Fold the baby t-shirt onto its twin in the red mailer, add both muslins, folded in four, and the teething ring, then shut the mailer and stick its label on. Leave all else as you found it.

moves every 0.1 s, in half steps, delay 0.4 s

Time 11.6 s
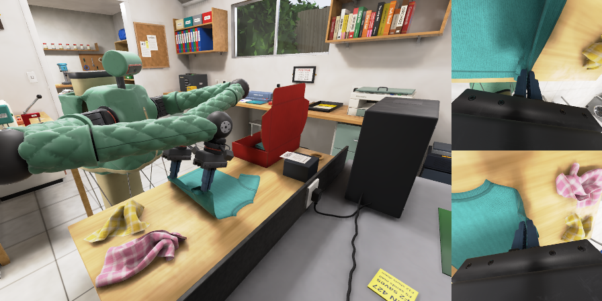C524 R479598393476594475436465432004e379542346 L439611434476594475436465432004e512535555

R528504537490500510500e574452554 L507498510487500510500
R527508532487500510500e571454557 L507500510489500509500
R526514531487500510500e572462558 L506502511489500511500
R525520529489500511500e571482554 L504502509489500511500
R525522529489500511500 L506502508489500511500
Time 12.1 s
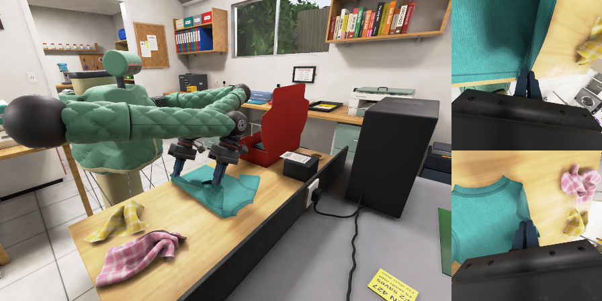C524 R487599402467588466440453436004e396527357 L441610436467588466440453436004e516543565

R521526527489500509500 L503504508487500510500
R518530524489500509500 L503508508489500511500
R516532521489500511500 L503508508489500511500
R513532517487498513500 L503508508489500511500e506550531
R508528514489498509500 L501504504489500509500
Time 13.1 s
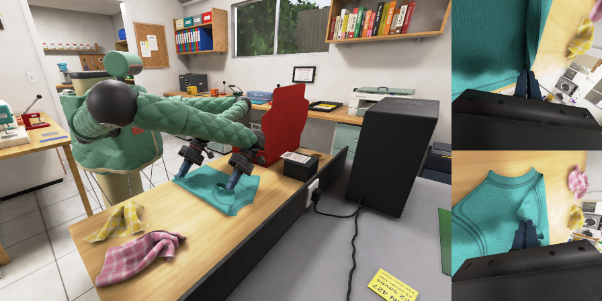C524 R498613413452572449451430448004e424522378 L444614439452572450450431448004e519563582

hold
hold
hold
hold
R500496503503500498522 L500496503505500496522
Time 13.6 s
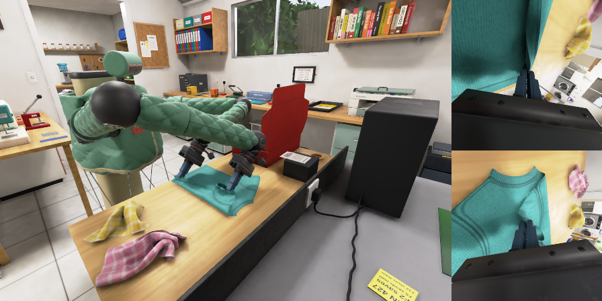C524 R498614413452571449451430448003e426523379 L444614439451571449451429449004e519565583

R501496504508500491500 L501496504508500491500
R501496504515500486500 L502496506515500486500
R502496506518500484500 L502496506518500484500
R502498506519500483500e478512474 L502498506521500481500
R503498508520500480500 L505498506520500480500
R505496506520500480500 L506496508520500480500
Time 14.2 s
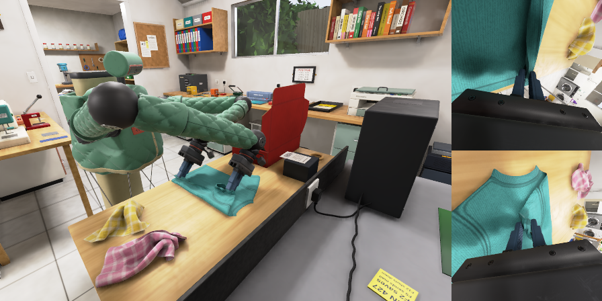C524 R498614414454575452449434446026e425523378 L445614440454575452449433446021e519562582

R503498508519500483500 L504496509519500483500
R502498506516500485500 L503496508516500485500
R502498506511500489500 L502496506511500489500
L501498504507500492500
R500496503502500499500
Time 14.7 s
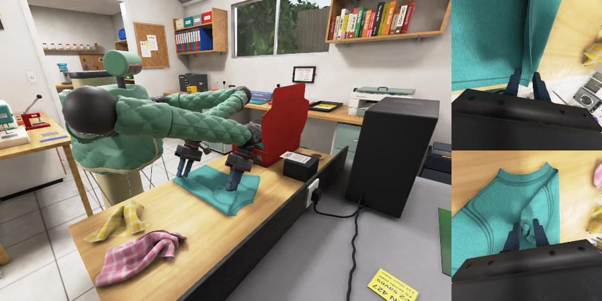C524 R500613415468589466439454436025e416524370 L446614441468589466439454436026e517547573

hold
hold
hold
hold
hold
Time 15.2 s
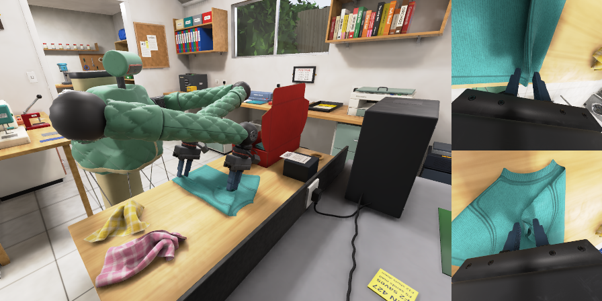C524 R500614415474593472437462433025e411526366 L447614442475593473436463432026e515540568

R497498502
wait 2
R500496503
hold
R500498503503500498497 L498498501502500499496
R498498504507500492500 L500500503506500495500
R498500504511500489500 L498502504511500489500
R499502506516500485500 L498502504515500483500e486464458
R500504507519500483500 L501502504518500481500
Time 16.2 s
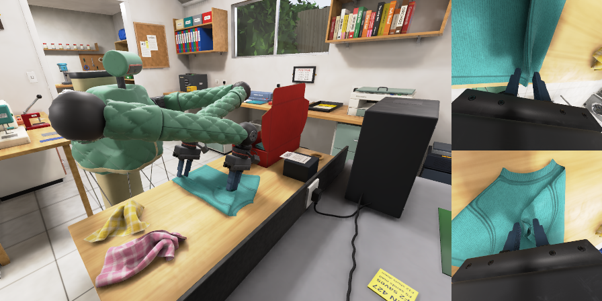C524 R500614415474593473437462433025e411526366 L447614442475593473436463432026e515540567

R503502508520500480500 L503504508521500481500
R504502509518500481500e473524478 L504504509519500483500
R506502511516500485500 L506500511516500485500
R507500512511500489500 L508500514511500489500
R511498514508500494500 L511498514507500492500
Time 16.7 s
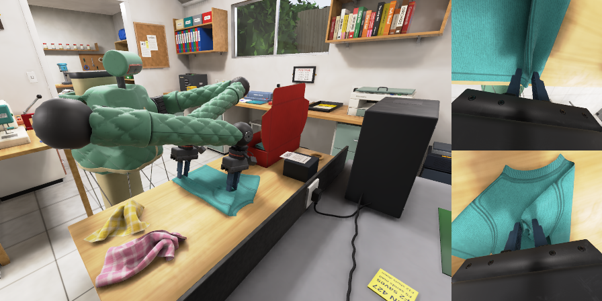C524 R500615416484597484433477429022e404530360 L447615442485597484433478429022e512532559

R513498517505500496500 L512498516504500495500
R516498521505500496500 L515498519503500498500
R518498524 L517500522503500498500
R521498524502500496500 L518500524505500496500e503498513
R518498524502500496500 L518498524
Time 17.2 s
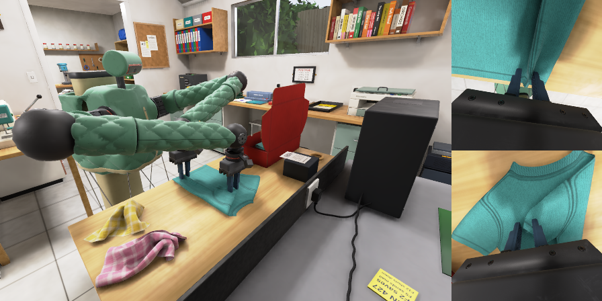C524 R502616418496600496432495427022e399534356 L449616445496600496431495427022e509525553

R515496519503500498500 L513496520502500496500
R509496516 L508496514
hold
hold
hold
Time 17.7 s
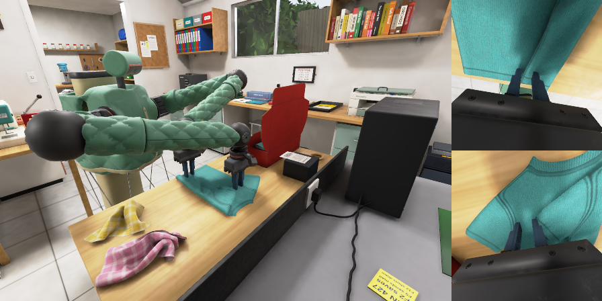C524 R507616424499600499431499427023e403535358 L454617449499600500431499427022e509523557

R505490506 L505492506
R512484516 L512486516
R521476524e531492521 L521480524
R526476531 L526478531
R528480534 L527482532
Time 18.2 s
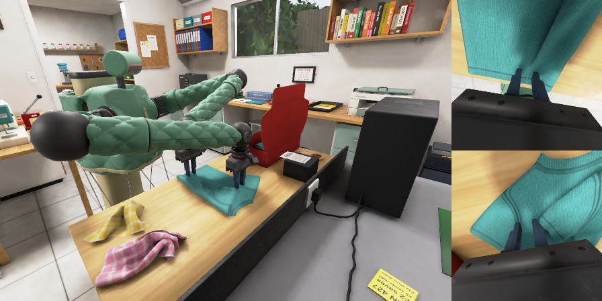C524 R508616425499600500432500427022e404535359 L455616451500600500431500427022e509522558

R528488534 L528486534
R529492531 L530492533e508506540
R530494533 L532492536e507506542
R528496534 L531494537e506510541
R528498534 L532496538e507512545
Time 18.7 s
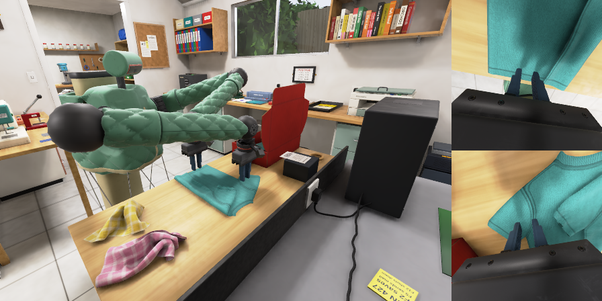C524 R515611432499600500432500427022e410532363 L461612458500600500431500427022e510521567

R523496527 L526498531
R517494519 L518496524
L507496512
R501498504
L498498501
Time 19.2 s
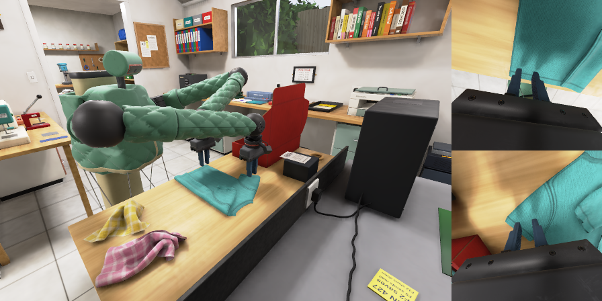C524 R523611440499600500431500427022e419532370 L470611466500600500431500427022e511521579

hold
hold
R498504501 L501504504
R500510500 L502512506
R500518500 L505518506
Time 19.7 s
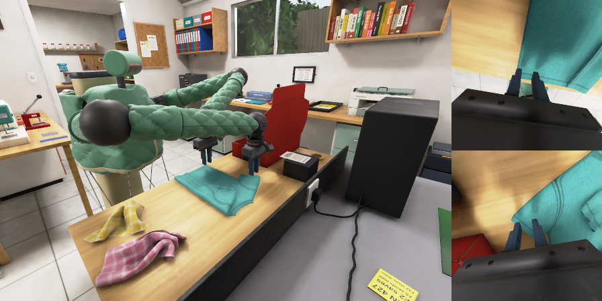C524 R524611442499600500432500427022e422532372 L472611468500600500431500427022e512521582

R500522500 L505520506
R498520501 L502518506
R500514503 L498514504
R500508503 L498508501
R498506501 L498506501
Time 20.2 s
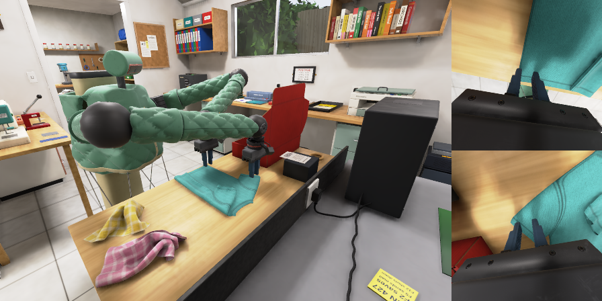C524 R524614441499600500432500427022e422534371 L473615469500600500431500427022e512523583

hold
R498502501
L498502501
hold
hold
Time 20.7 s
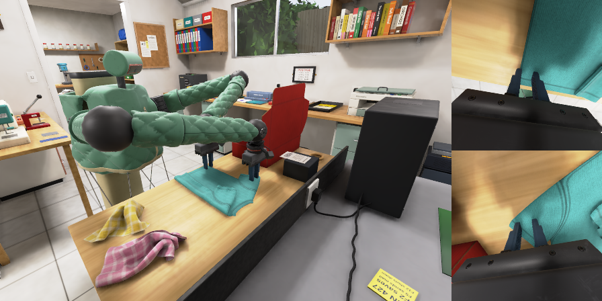C524 R524618441500600500432500427023e423536371 L473618470500600500431500427022e513525583

R498502501500500500497 L498502501500500500497
hold
L500502503500500500497
hold
R498502501500500500497 L500502503502500499497
hold
R498502501500500500497 L498502501500500500497
hold
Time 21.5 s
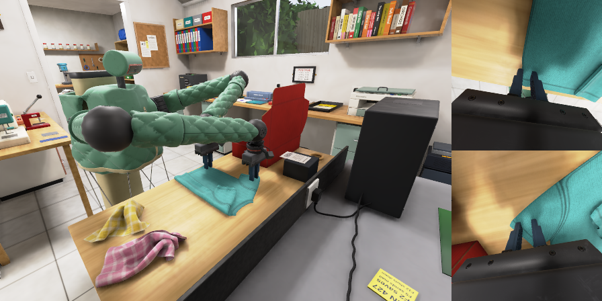C524 R525618441500600500432500427020e422536371 L473618469500600500431500427016e513525583

R498502501500500500497 L500502503500500500497
hold
R498502501498500501497 L500502503500500500497
hold
R498502501499500498497
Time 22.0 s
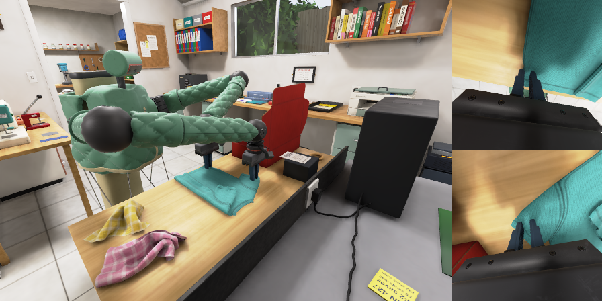C524 R525618441500600501431500427014e422536371 L473618469500600500431500427011e513526583

hold
R497502502500500500500
hold
hold
hold
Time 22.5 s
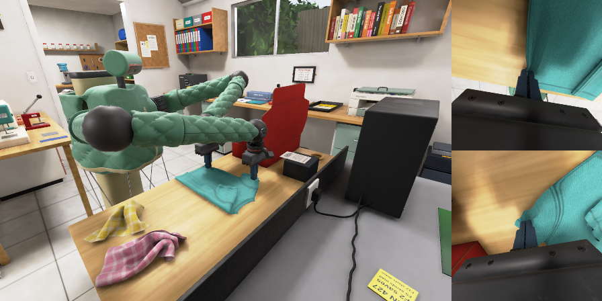C524 R525618441500600500431500427000e422536371 L473618469500600500431500427002e513526583

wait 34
R497498500502500499500e505504504 L497500502502500499500
R496492498503500498500 L497496502505500496500
R492482496505500496500 L496494501506500495500e496490478
R492474496505500494500 L496490498506500495500
R492470496505500494500 L496486498506500495500
R492470496506500495500 L496486498505500494500
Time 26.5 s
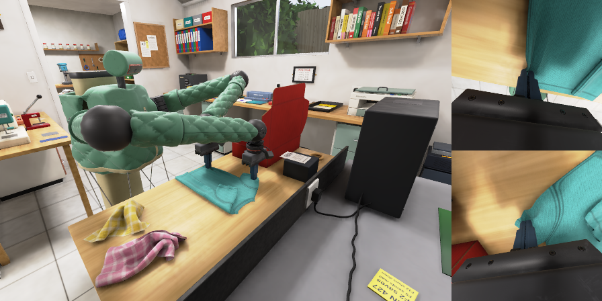C524 R524618441501600501431501427000e422535371 L473618469501600500431501427002e513525583

R492476496505500496500 L497488500505500494500
R494484499505500496500 L498492501
R497490500 L498494501502500499500
hold
hold
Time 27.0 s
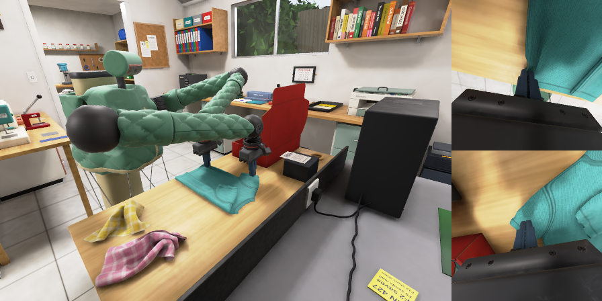C524 R523612439505600506432508427000e417534367 L472616469506600506431508428002e511521578

hold
R501500504498500501540
R503504508497500502500
R504510509494500505500 L500498503
R504512509494500505500
R504512509494500505500
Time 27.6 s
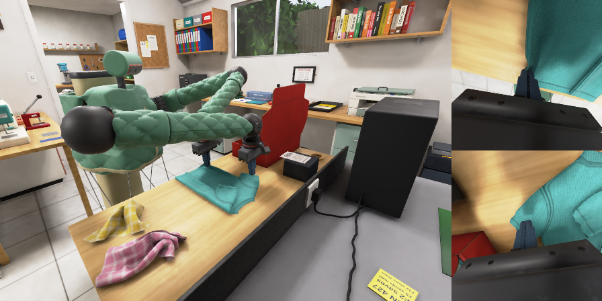C524 R522610439507600508432510428000e415535366 L472615469507600507432510428002e511519576

R503512508494500505500
R502512506494500505500
R501510504495500504500
R501508504
R500508503
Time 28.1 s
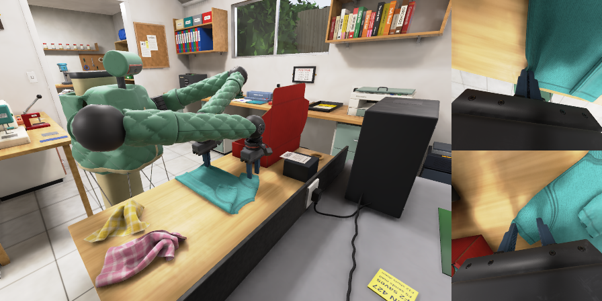C524 R524614441502600503431504427040e419535369 L472615469507600507432510428002e511519576

R500506503
R500506503
R500504503
R498502501
hold
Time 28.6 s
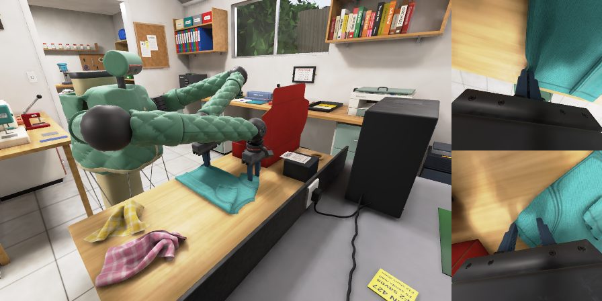C524 R524617441500600500431500427040e422535371 L472615469507600507432510428002e511519576

hold
R498502501500500500497
R498502501500500500509
hold
R500502503498500501497
hold
R498502501500500500500
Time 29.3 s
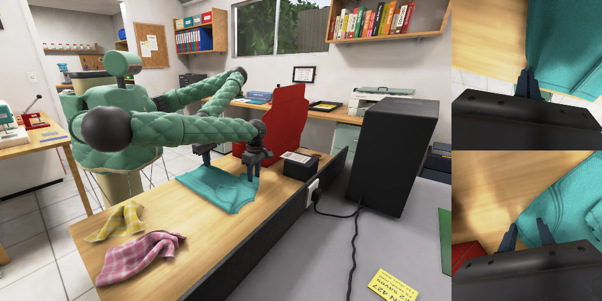C524 R524618441500600500431501427039e422536371 L472615469507600507432510428002e511519576

R498502501500500500497
Re510504507
R498502501500500500497
hold
R498502501500500500497
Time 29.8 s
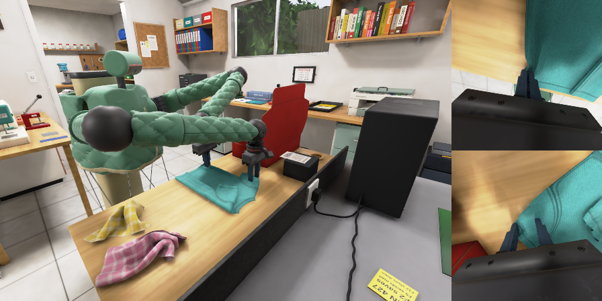C524 R524618441500600500431500427031e422536371 L472615469507600507432510428002e511519576

hold
R498502501500500500497
hold
R498502501500500500497
hold
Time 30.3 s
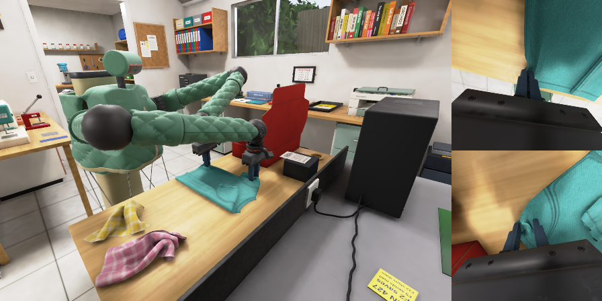C524 R524618441500600500431500427026e422535371 L472615469507600507432510428002e511519576

R498502501497500500497
hold
R498502501500500500497
hold
R498502501500500500497
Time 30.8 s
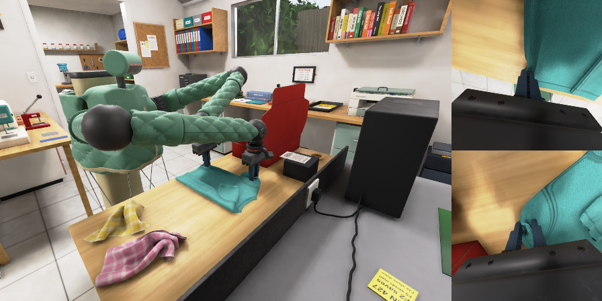C524 R524618441500600501431500427017e422535371 L472615469507600507432510428002e511519576

hold
R498502501500500500497
hold
R498502501500500500497
hold
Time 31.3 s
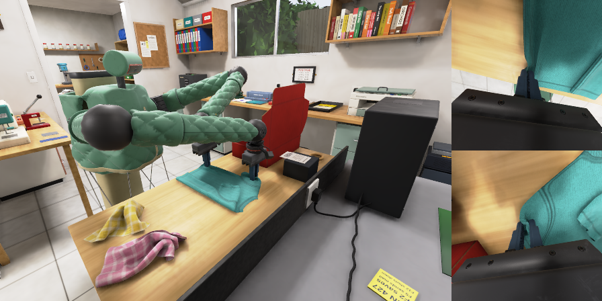C524 R524618441500600500431500427012e422535371 L472615469507600507432510428002e511519576

hold
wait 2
R498502501498500501496
R498502501498500501497
hold
R498502501500500500509
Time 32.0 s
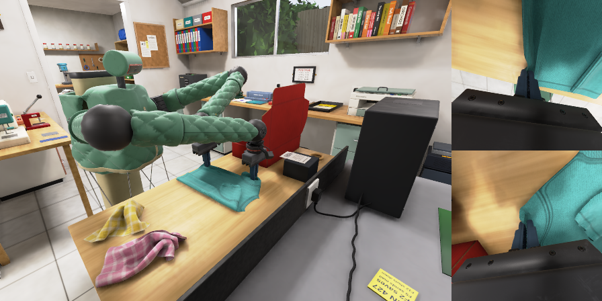C524 R524618441500600501431501427004e422535371 L472615469507600507432510428002e511519576

hold
hold
R496492498502500496505
R495480496505500494500
R491468492510500490500 L498496501502500499500
R487458490513500487500 L496494501503500498500
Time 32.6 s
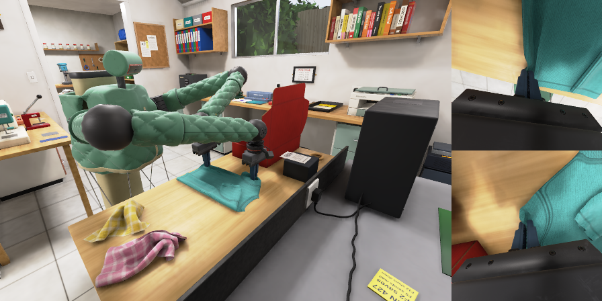C524 R524618441500600500432500427004e423535371 L472615469507600507432510428002e511519576

R481456482515500486500 L494490499507500492500
R479460479515500486500 L492486496511500489500
R477466477513500487500 L491484492513500487500
R476470475513500487500 L491484492513500487500
R476472475514500489500e450516468 L491484494513500487500
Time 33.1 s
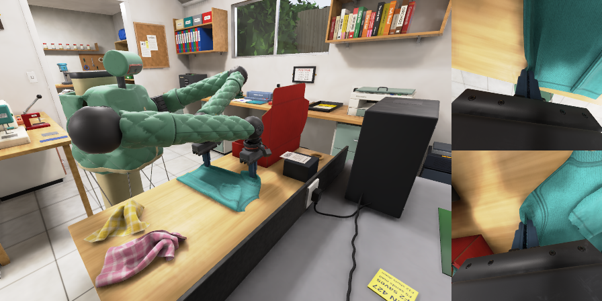C524 R523613439506600506432509427004e416535366 L472615469507599508432511428002e510519575

R472476473514500489500 L490486493513500487500
R471480472513500487500 L488488491513500487500
R469484469513500487500 L488490491513500487500
R471490469513500487500 L487492490513500487500
R471494469515500486500 L488494491515500486500e475484438
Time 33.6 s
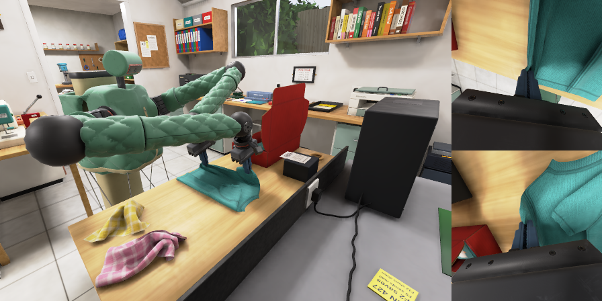C524 R517604433518597519434526430003e400537356 L470611466518596519434526430002e506512564

R470498467515500486500 L488496491515500486500
R469502469515500486500 L489496489513500487500
R471508472513500487500 L490500490513500487500
R475514474513500487500e448534482 L490502493515500486500
R475518474515500486500e444536483 L490504493515500486500
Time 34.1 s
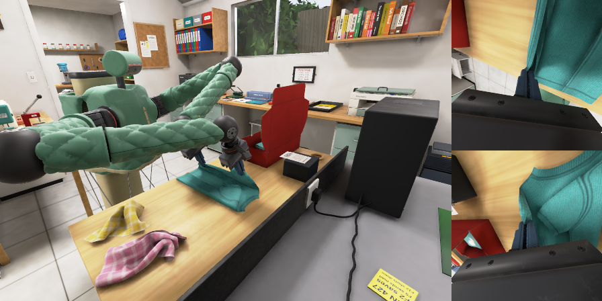C524 R510601424529591530438542434003e383543347 L467610464529591531438542434002e500506550

R475522474516500485500e442540484 L491506492513500485500
R479528479516500485500 L491510494515500483500
R484528482516500485500 L492510496516500485500
R487528490513500487500 L495510496513500487500
R492522496508500491500 L497508500508500491500
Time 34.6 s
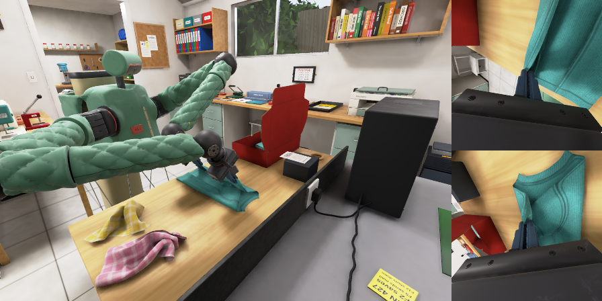C524 R502604416539582541444557440003e366552341 L465610460539582542444557441002e493503535

R497508500 L497502502505500496500
R498500501502500499500
R500496503 L500498503
hold
hold
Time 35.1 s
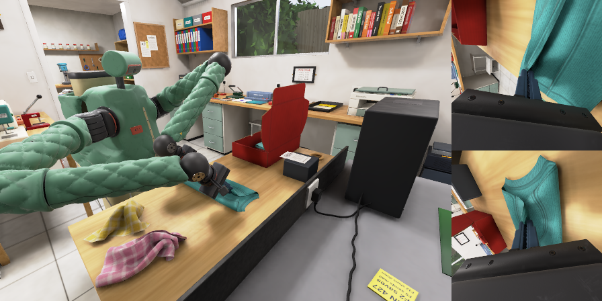C524 R499612411548571551451570448003e355560339 L463613459548571551451570448002e486503523

hold
R500496503
R501496504
hold
hold
hold
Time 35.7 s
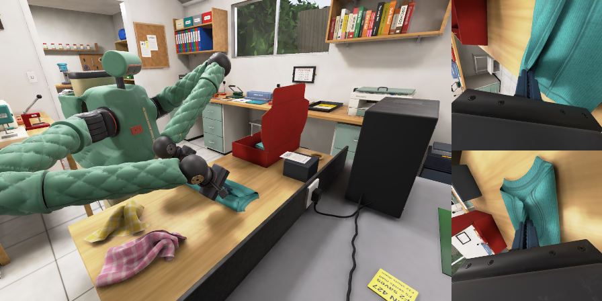C524 R498613411548571552451571449003e354561339 L463614459548571552451571449002e486503522

hold
R498496504495500504536 L498496501495500504526
R498494504490500510500 L498496501489500509500
R499492506484500515500 L500496503484500515500
R498494504479500519500 L497496502479500519500
R497494502477500520500 L498496501477500520500e536518550
R497494502477500523500 L497496500477500520500
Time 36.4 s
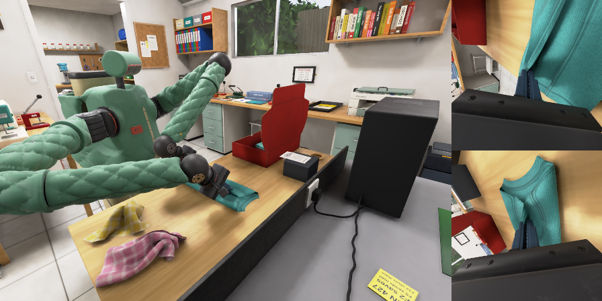C524 R499613412547573550450569447009e355561339 L463614459547573550450569447002e487503523

R497494502476500521500 L497496500479500521500
R495496504476500521500e555468516 L498498501477500523500
R496496505477500520500 L498496501476500521500
R498498504479500521500 L497498502477500520500
R496502505477500523500 L497500502479500521500
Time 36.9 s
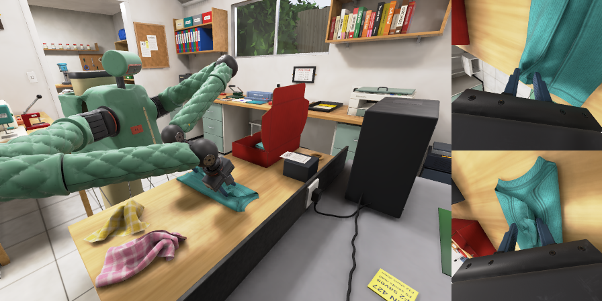C524 R498612412533588535440548436039e364553341 L463613458534587536440549437028e495505537

R496502505476500521500 L500502500477500523500
R495504506476500521500e559472525 L498504501476500521500
R496504505477500520500e558472526 L498504501477500520500
R496502505482500516500 L498502504482500516500
R496502505487500513500 L500500503487500513500
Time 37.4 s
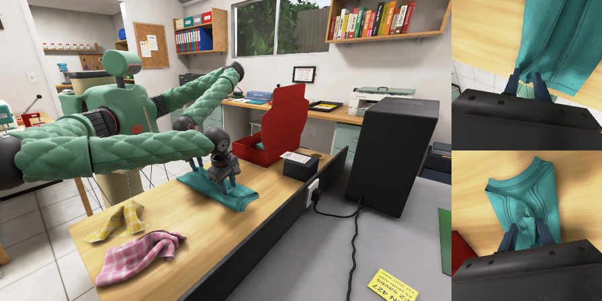C524 R498612412515598516433522429039e377545345 L462613458515597517433523429028e505513553

R497498502493500508500 L498500501
L497498500497500502500
hold
hold
hold
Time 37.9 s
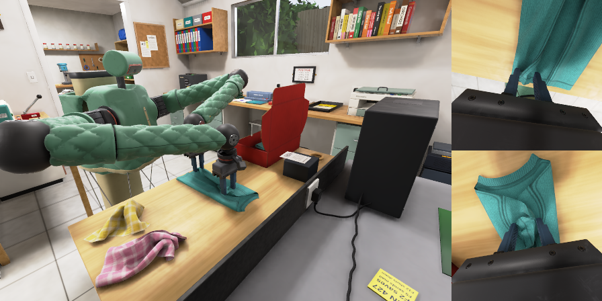C524 R497614413501600501431501427039e388538350 L463615458500600501431501427028e511523568

hold
R496500501498500501500 L497500502498500501500
R492502499497500502500 L496500501495500504500e503514500
R485502497497500502500 L492500499494500505500
R481500495495500504500 L489500496492500506500
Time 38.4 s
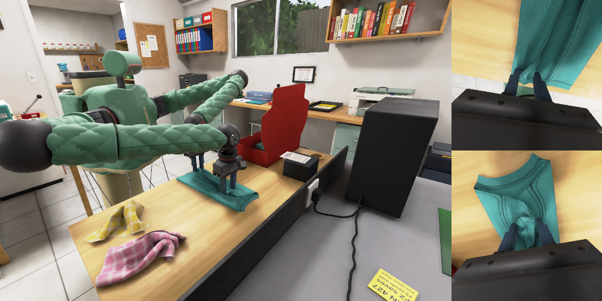C524 R497614413500600500431500427039e389538351 L462615458500600500431500427028e511524569

R479500489 L488500494493500508500
R480498487 L488500491495500506500
R478498484498500501500 L487498490495500504500
R477496483 L484498489495500504500
R475496481498500501500 L484496489495500504500
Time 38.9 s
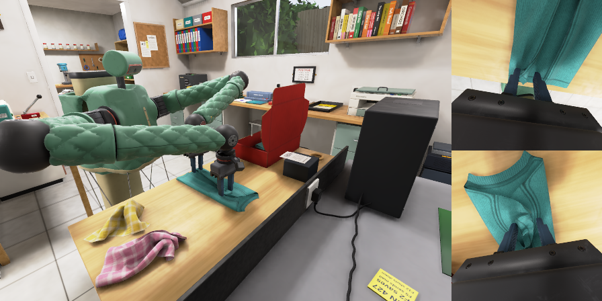C524 R494615412498600498432497427039e388538350 L461615457496600496431494427028e512525570

R475496481497500502500 L484498489495500504500
R475498481 L486496488495500504500
R478498484e486502495 L487496490495500504500
R478496484498500501500 L490496493495500504500
R480494487 L492496496495500504500
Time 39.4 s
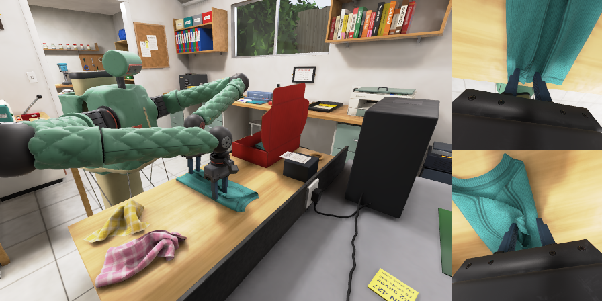C524 R488615407497600497432495427039e382539348 L457615454492599492432489428028e513528569

R481492492500494500500 L493492498498506501500
R482486496503490498500 L494486499500510497500
R483472498506486495500 L497474500504514495500e493484480
R483462498506484495500 L498466501504516492500
R487464503505486496500 L498466501502514493500
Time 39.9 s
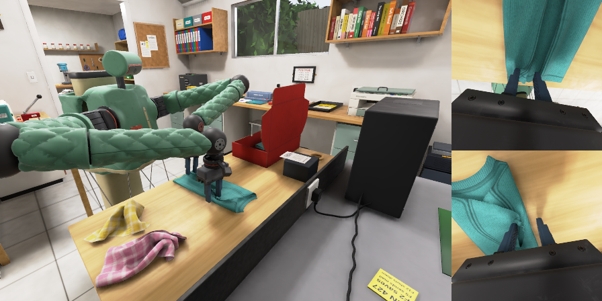C524 R483615403496600495432494427039e376538346 L455615452489599488432484429028e513531569

R491472504503492498500 L497474502502510496500
R495484504502496499500 L500484503
hold
hold
L498498501
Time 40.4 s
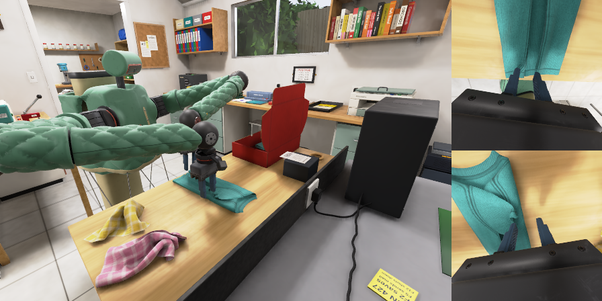C524 R479608402500600500441500419039e369539344 L454609451493599492423489437028e512526566

R497494502500498500504 L498498501500500500516
R491494504500494500500 L501496504499506498500
R484494505499488498500 L503496508499514498500
R470494507500478497500 L507494510499524498500
R462492509502472499500 L509494511498532497500
R460492510502468499500 L509494511498534497500
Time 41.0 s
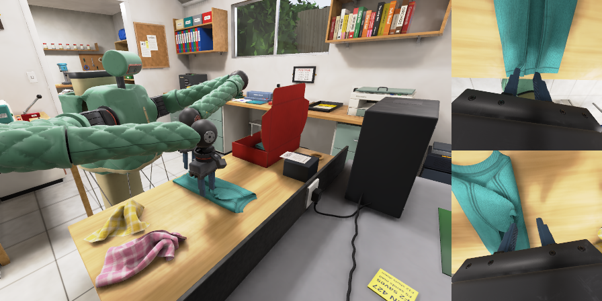C524 R478607402500600500443500418041e367539343 L454608451493599493422490438030e511525566

R461494515500468497500e475506494 L507494510498534497500e505516506
R461496515502468496500e474506495 L507496510498534497500e505514506
R462496519502468499500 L507496510498536497500e505516506
R463496521502468499500 L507496510498534497500e506518508
R465496524502468499500 L506498508498534497500e506520505
